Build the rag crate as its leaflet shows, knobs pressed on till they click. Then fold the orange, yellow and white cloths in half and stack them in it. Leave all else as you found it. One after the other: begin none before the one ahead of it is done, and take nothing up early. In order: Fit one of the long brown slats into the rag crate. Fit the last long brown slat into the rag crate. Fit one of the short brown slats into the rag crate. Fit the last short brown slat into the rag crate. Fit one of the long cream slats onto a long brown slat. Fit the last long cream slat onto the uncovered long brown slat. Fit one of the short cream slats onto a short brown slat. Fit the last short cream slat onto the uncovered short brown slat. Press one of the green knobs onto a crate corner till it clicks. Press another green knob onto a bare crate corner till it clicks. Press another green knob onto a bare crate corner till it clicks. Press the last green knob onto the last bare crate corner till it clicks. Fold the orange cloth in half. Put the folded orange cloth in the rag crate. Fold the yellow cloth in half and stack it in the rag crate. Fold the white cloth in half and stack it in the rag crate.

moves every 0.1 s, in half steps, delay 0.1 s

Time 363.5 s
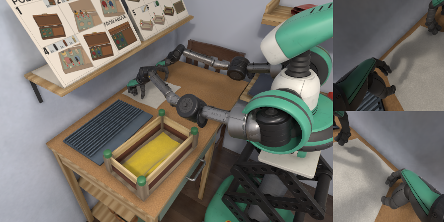C540 R488687549499600500411499546037t515520625i523572625m507572625r490540566l479539560e588647506 L459689504501600499575498434037t515480624i523427625m506427625r490459566l479461559e523639417

R500510500 L500508498
R500512500 L500512498
R502514500502500500500 L500512498
R502514500 L500512498
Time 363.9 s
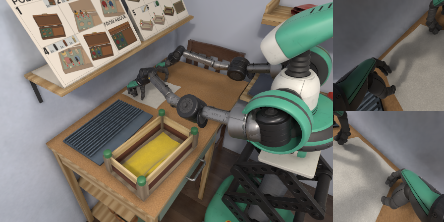C540 R488690549499600500411499546037t515520625i523572625m507572625r490540566l479539560e588648506 L459691504501600499575498434037t515480624i523427625m506427625r490459566l479461559e523640417

R502512500 L500510498500500498500
R502508500500500498500 L502508498
R502510500 L500506500
hold
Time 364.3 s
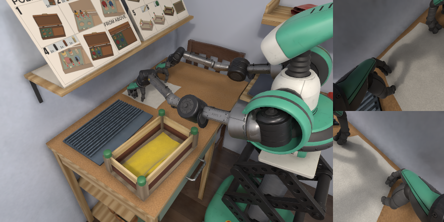C540 R488691549500600501411499546037t515521625i523572625m507572625r490540566l479539560e588648506 L459693503502600499575498434038t515480624i523427625m506427625r490459566l479461559e523640417

hold
hold
Rt500506500i500496501m500496501 L500506500t500496500i500504500m500504500
R500508500i500496500
Rt500506500i500495500m500495500 Lt500496500i500504500m500504500
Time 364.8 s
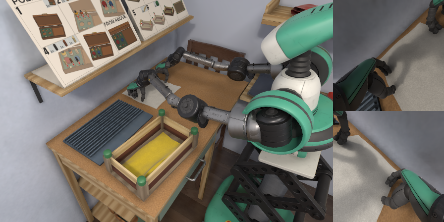C540 R488691549500600501411499546035t515521625i523571626m507571626r490540566l479539560e588648506 L459693504501600499575499434034t515478624i523429625m506429625r490459566l479461559e523640418

Rt500507500i500494500m500494500 Lt500496500i500505500m500504500
Rt500502499m500494499 L500508498i500505500m500504500
Ri500495500m500494500 Lt500496500i500505500m500504500
Ri500494500m500494500 Lt500496500i500506500m500505500
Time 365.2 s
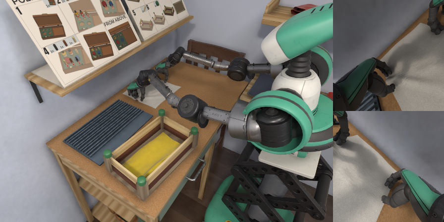C540 R488691549500600501411500546027t515523625i523565626m507564625r490540566l479539560e588648506 L459693504501600500575499434026t515474624i524433626m506433625r490459566l479461559e523640417

Rt500501500i500494500 Li500506500m500505500
R502508500i500493499m500494499 L500508498t499496500i500507499m500505500
Ri500497499m499494499 Lt499496500i500502499m500505500
Rm500495500 Lm500505500
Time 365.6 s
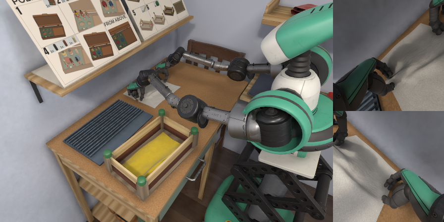C540 R488691550499600501411499546020t515524624i524560626m507558625r490540566l479539560e588648506 L459693504501600500575499434017t515470624i524437626m506438625r490459566l479461559e523640418

Rm500496500 Lt500496500m500505500
Rm500495500 Lt500495500m500505500
Rm500494500 Lt500495500m500505500
Lt500494500i500499500m500505500
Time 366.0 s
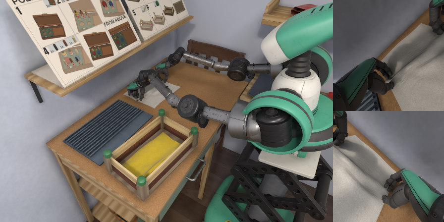C540 R488691549499600501411499546016t515525624i524559625m507553625r490540566l479539560e588648506 L459693504502600499575498434013t515468625i524437625m507443625r490459566l479461559e523640418

Rt500502500m500497500 Lt500497499m500506500
Rt501511498i499496499m499496498r500500499l500500499 Lt500496499m500502499
Rt501521495i499491497m499492495r500500497l500500497 Lt501487496i499505499m499505497r500500499l500500499
Rt502527492i498488496m498489494l501500497 Lt502480493i499510498m499508496r500500497l500500497
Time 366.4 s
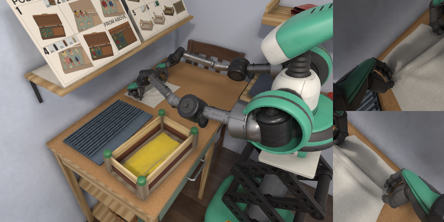C540 R488691549500600501411499546009t515528624i523557625m506548625r490540565l479539559e588648506 L459693504502600499575498434008t515465625i524436625m507447625r490459566l479461559e523640418

Ri498490497r500500497 Lt503475490i498512497m499510495
Rt501514495i498492498m498493497r500500497l501501497 Lr500500497
Rt501513495i499494498m498492496 Li499507497m499511495r500500497l501499498
Rt501514494i499493497r500500497 Ll501499498
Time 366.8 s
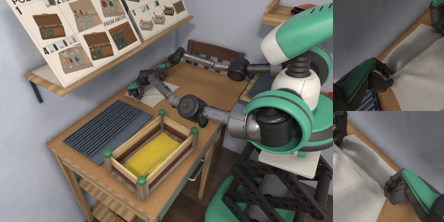C540 R488691549500600501411499546000t517542621i522550623m506543623r490540561l479540556e588648506 L459693504502600499575498434000t516459623i523443624m507447625r490459562l479460556e523640418

Rt501515494i499492497r500500497l500500498 Lt502479491r500500497l501499498
Rl500500498 Ll500500498
R500498500r500501498l500500498 Lr500499497l500500498
R500494500i498492497r500501498l500501498 Ll500500498
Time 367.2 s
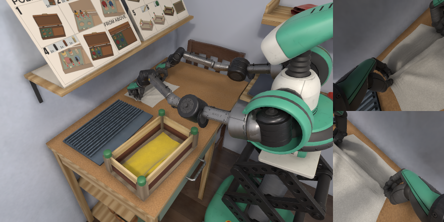C540 R488691550500600501411499546000t517542622i523550624m506542623r490540558l479540553e588648506 L459693504502600499575498434000t516459623i523443624m507447625r490459559l479460554e523640418

R500488500t501515494 Lr500499498l500499498
R500486502t501515494r499501499 Lr500499498
R498490502i498490496l500501499
R498496500r499502499 Lr500499499
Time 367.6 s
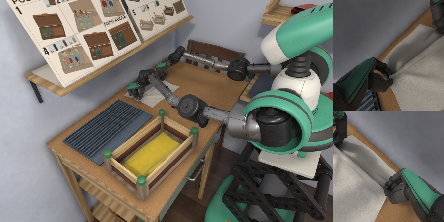C540 R488689550500600501411499546000t517543622i523551625m505541622r490541557l479541551e588648506 L459693504502600499575498434000t516459623i523443624m507447625r490458556l478459551e523640418

hold
R500500500t501515493
Rm500499497
hold
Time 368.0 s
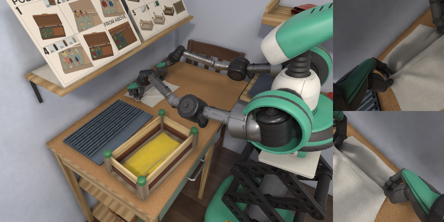C540 R488689550500600501411499546000t517543622i524550625m506541622r490543556l478542551e588648506 L459693504502600499575498434000t516459623i523443624m507447625r490458556l478459551e523640418

R500498500t501512495i497493497m500501499r500500501l500500501
R500492500t499499499i500503499m500509502r500500503l500500503
R498488500t498484502i501515501m500522504r500498508l501498506
R498486500t497479503i500518501r500499506l501498505
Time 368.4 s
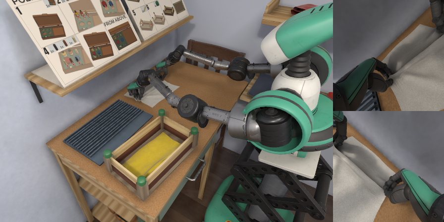C540 R488687550500600501411499546000t517542621i525555625m506550622r490542559l478541554e588647506 L459693504502600499575498434000t516459623i523443624m507447625r490458556l478459551e523640418

R498488500i500516501m500521503r500499503l500499503
Ri499508500r500500502l500500502
Rt500497500r500500502
R500500500t501500500i499500500m500501500l500500502
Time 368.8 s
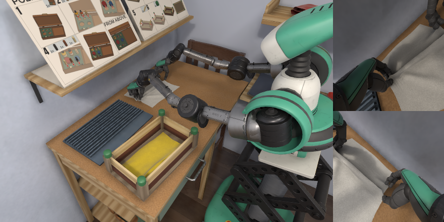C540 R488686549500600501411499546032t514523624i524570625m506570625r490541564l478540558e588647506 L459693504502600499575498434000t516459623i523443624m507447625r490458556l478459551e523640418

Rr500500502
hold
Rr500499501l501499501
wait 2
R500504500t500502500i500498500m500499500
R500506500t501510498i500495499m500495499r500500498l500500498
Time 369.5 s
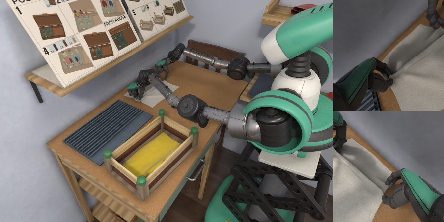C540 R488686549500600501411499546031t515524624i524570626m506570625r490540566l479539560e588647506 L459693504502600499575498434000t516459623i523443624m507447625r490458556l478459551e523640418

R500510500t500503500i500498500m500499500r501500500l501500500
R500514498t501510498i499494499m500495499r500500498l500500499
R500518498t499496501i500502500m500501500r500500501l500500501
R498518498
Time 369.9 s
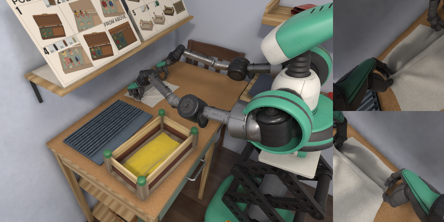C540 R489688549500600501411499546018t516532623i523565625m506566624r490540565l479539559e588648506 L459693504502600499575498434000t516459623i523443624m507447625r490458556l478459551e523640418

R500518498498500498500
R500516498m500501501
R500510498
R500508498t500499500
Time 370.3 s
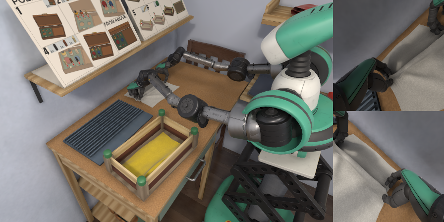C540 R489691549501600500411500546027t515526624i523568625m506568625r490540566l479539560e588648506 L459693504502600499575498434000t516459623i523443624m507447625r490458556l478459551e523640418

R500510500
hold
Ri500500501
hold
Rt501499501m501501500
Rt501502500i501498500m500498500
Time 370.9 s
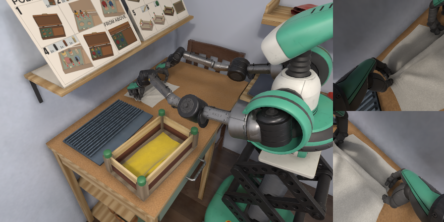C540 R488691549500600501411500546027t515526624i523567625m506568625r490540566l479539560e588648506 L459693504501600499575498434000t516459623i523443624m507447625r490458556l478459551e523640418

Rt500505500i500495500m500495500
hold
Rt500505500i500494500m500495500
Rt500504500i500499500m500495500
Rt500504500m500495500
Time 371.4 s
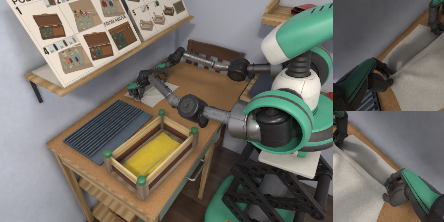C540 R488691549500600501411499546018t515530624i524565626m506562625r490540566l479539560e588648506 L459693504502600499575498434000t516459623i523443624m507447625r490458556l478459551e523640418

Rt500505500i500500499m500495500
Rt500505500m500495500
Rt500505500m500495500
Rt500506500m500495500
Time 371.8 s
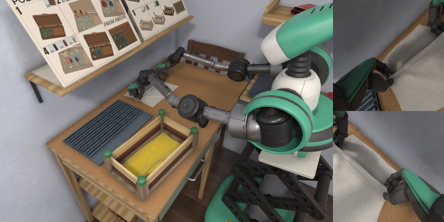C540 R489691549500600501411500546012t515534625i524565625m506556626r490540566l479539560e588648506 L459693504501600499575498434000t516459623i523443624m507446625r490458556l478459551e523640418

R500510500t501507499m500494499
Rt501502499m500494499
Rm500494500
Rt501512496i500497499m500497498r500500499l500500499
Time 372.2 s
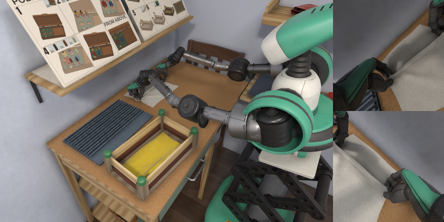C540 R489691549501600500411500546008t514535625i524564625m506550625r490540566l479539560e588648506 L459693504501600499575498434000t516459623i523443624m507446625r490458556l478459551e523640418

Rt502522493i499492498m499494495r500500497l501500497
Rt503528489i498489497m499491493
Rr500500497l501501497
Rr500500497l501500497
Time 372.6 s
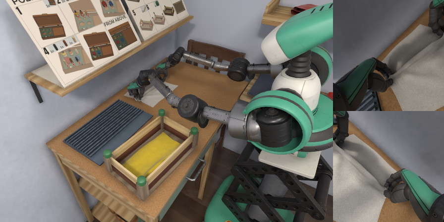C540 R489691549501600501411500546000t517541624i523558623m509551625r490540563l479539557e588648506 L459693504501600499575498434000t516459623i523443624m507446625r490458556l478459551e523640418

Rt501523490l500500498
Rr500500497l500500498
Rr500501497l500500498
Rm496488494l500501498
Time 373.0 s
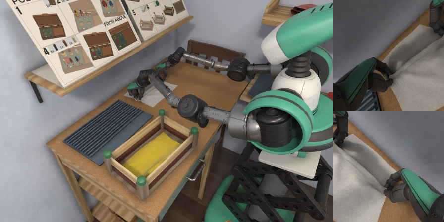C540 R489691549501600501411500546000t517541624i523557623m509551625r490540560l479540554e588648506 L459693504501600499575498434000t516459623i523443624m507446625r490458556l478459551e523640418

Rr500501498l500501498
Rr500501498
Rl500501499
Rr499501499l500501499
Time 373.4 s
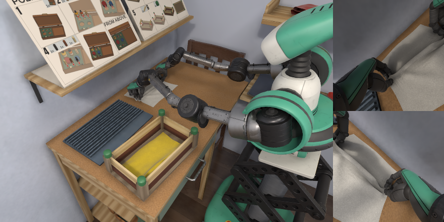C540 R489691549501600500411500546000t517545623i522558624m503545623r490541557l478541552e588648505 L459693504502600499575498434000t516459623i523443624m507446625r490458556l478459551e523640418

Rr499501499
Rm502495497
Rr500501499
hold
Rm500494496
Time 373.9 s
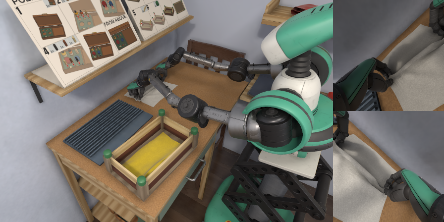C540 R489691549501600500411500546000t518545623i523559624m505546623r490542556l478542551e588648506 L459693504501600499575498434000t516459623i523443624m507446625r490458556l478459551e523640418

Rr500501500
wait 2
L498506498
R500504502 L500504498
R500502502 L500502498
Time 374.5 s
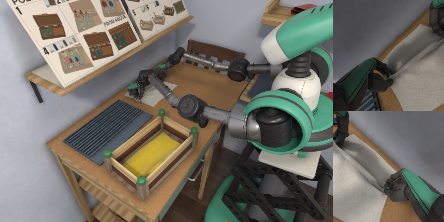C540 R489691549500600500411500546000t517545623i522559624m503544622r490543556l478542551e588648506 L459693504502600499575498434000t516459623i523443624m507446625r490458556l478459551e523640417

R500500502 L500500500
R502498500 L500498500
R502496500 L500496500
R502496500 L500496500
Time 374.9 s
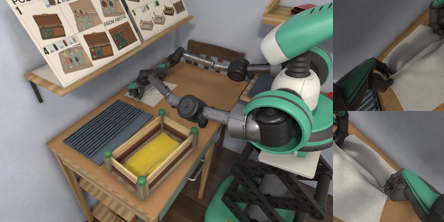C540 R489691549501600500411501546000t517546623i523559624m503545622r490543556l478542551e588649506 L459692504502600499575498434000t516459623i523443624m507446625r490458556l478459551e523640417

R500494500 L500494500
hold
hold
hold
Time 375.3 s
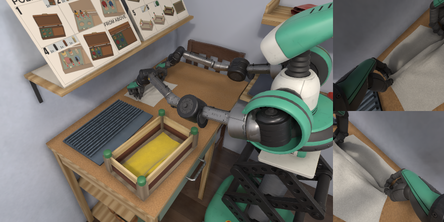C540 R489690549501600500411501546000t517546623i523560624m503545622r490543556l478542551e588648506 L459692504502600499575498434000t516459623i523443624m507446625r490458556l478459551e523640417

R500498500 L502498500
R500494500 L502494498
R500490500 L500492498
R500488500 L500490498
R500486500502498500500 L502486498
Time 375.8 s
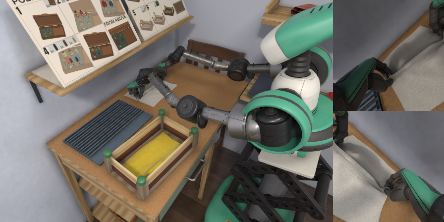C540 R489689549501600500411501546000t517546623i523560624m503545622r490543556l478542551e588648506 L459691504502600499575498434000t516459623i523443624m507446625r490458556l478459551e523640417

R502484498 L502482498
R502480498500498502500 L501478496500502500500
R502478498 L503476496
R502476498 L505474497
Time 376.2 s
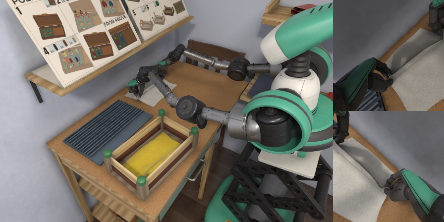C540 R489685549500600501411500545000t517546623i523560624m503545622r490543556l478542551e589648507 L459687503502600499575498433000t516459623i523443624m507446625r490458556l478459551e521640415

R505472495 L507472495500502500500
R507470493500498500500 L509470493
R511468492 L512468490
R516466490 L516466490
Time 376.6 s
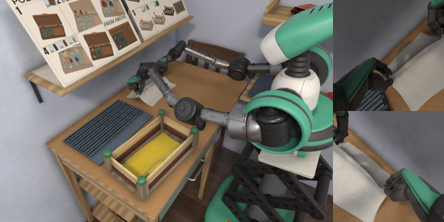C540 R490680548500600501410499544000t517546622i523560624m503545622r490543556l478542551e590648508 L461681502501600499574498433000t516459623i523443624m507446625r490458556l478459551e520641412

R518464489 L516464488
R518464487 L520466487
R521466485 L523466485
R523468483 L523468483
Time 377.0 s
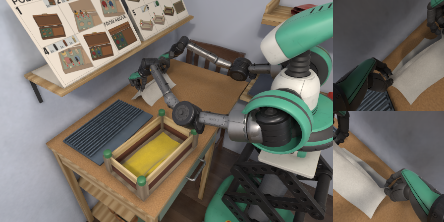C540 R493673545499600501410499544000t517546622i523560624m503545622r490543556l478542551e593651509 L464674500501600499574498433000t516459623i523443624m507446625r490458556l478459551e518642408

R525468484 L525468482e487500478
R525468482 L525470482e487500478
R525470482 L525468482
R525470482 L527470484
